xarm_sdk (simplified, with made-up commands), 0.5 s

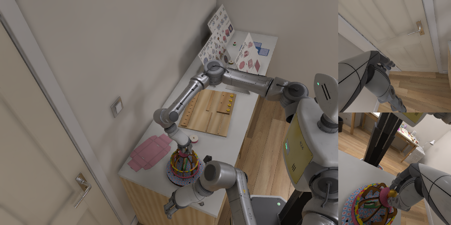R 594 -135 218, 0 -1 -100, -83 56 -1, 18, tips 16 34 134, 26 68 135, 7 68 135, -11 44 65. L 569 249 414, 0 0 -100, -96 -29 0, 104, tips 9 10 133, 25 -112 135, 6 -113 135, -11 -113 131. Base. Camera 531 625 1310, 11 -68 -73, -99 -8 -7
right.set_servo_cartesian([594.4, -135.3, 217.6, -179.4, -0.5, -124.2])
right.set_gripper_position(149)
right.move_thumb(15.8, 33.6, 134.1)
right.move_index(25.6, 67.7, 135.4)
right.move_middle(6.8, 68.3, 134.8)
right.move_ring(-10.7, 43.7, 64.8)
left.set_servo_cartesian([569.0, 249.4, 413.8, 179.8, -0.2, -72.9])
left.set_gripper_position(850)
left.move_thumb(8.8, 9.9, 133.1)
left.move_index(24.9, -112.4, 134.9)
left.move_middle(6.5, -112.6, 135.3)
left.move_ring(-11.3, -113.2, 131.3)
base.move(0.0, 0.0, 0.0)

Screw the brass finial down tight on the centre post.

right.set_servo_cartesian([594.6, -136.8, 217.7, -179.8, 0.1, -182.2])
right.set_gripper_position(27)
right.move_thumb(17.4, 50.5, 129.2)
right.move_index(23.9, 58.5, 132.5)
right.move_middle(6.5, 60.7, 131.9)
right.move_ring(-10.7, 45.5, 60.8)
left.set_servo_cartesian([568.8, 249.5, 414.2, 179.8, -0.1, -72.9])
base.move(-0.2, 0.1, 0.0)
